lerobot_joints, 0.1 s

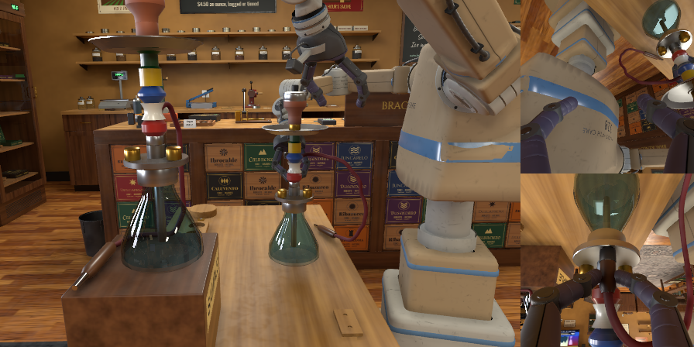R joints 93 35 -98 94 -49 31 -36, 384 -80 216, -20 66 -72, -97 -26 3, 10, tips 0 -13 144, 0 14 145. L joints 134 50 -93 117 -69 63 -31, 252 181 432, -29 -49 -82, 86 -51 0, 68, tips 0 42 146, 0 -42 146. Torso joints 439. Base. Camera 221 937 462, 24 -95 -22, -97 -24 -1
{"right_j1.pos": 93.1, "right_j2.pos": 34.8, "right_j3.pos": -98.0, "right_j4.pos": 94.1, "right_j5.pos": -49.3, "right_j6.pos": 30.6, "right_j7.pos": -35.5, "right_grip.pos": 8, "right_thumb_x.pos": 0.0, "right_thumb_y.pos": -13.0, "right_thumb_z.pos": 143.9, "right_index_x.pos": 0.0, "right_index_y.pos": 14.0, "right_index_z.pos": 145.4, "left_j1.pos": 133.9, "left_j2.pos": 50.4, "left_j3.pos": -92.9, "left_j4.pos": 116.7, "left_j5.pos": -69.4, "left_j6.pos": 62.6, "left_j7.pos": -30.9, "left_grip.pos": 54, "left_thumb_x.pos": 0.0, "left_thumb_y.pos": 42.4, "left_thumb_z.pos": 145.8, "left_index_x.pos": 0.0, "left_index_y.pos": -42.0, "left_index_z.pos": 146.3, "t1.pos": 438.8, "forward.pos": 0.0, "left.pos": 0.0, "turn_left.pos": 0.0}

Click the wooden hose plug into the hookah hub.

{"right_j1.pos": 92.7, "right_j2.pos": 34.6, "right_j3.pos": -98.3, "right_j4.pos": 94.1, "right_j5.pos": -49.4, "right_j6.pos": 29.9, "right_j7.pos": -35.5, "right_grip.pos": 0, "right_thumb_x.pos": 0.0, "right_thumb_y.pos": 12.0, "right_thumb_z.pos": 130.9, "right_index_x.pos": 0.0, "right_index_y.pos": -24.0, "right_index_z.pos": 122.4, "left_j1.pos": 134.0, "left_j2.pos": 50.3, "left_j3.pos": -93.0, "left_j4.pos": 116.5, "left_j5.pos": -69.5, "left_j6.pos": 62.7, "left_j7.pos": -31.0, "left_grip.pos": 54, "left_thumb_x.pos": 0.0, "left_thumb_y.pos": 42.2, "left_thumb_z.pos": 145.8, "left_index_x.pos": 0.0, "left_index_y.pos": -41.7, "left_index_z.pos": 146.3, "t1.pos": 438.2, "forward.pos": 0.0, "left.pos": 0.2, "turn_left.pos": 0.0}
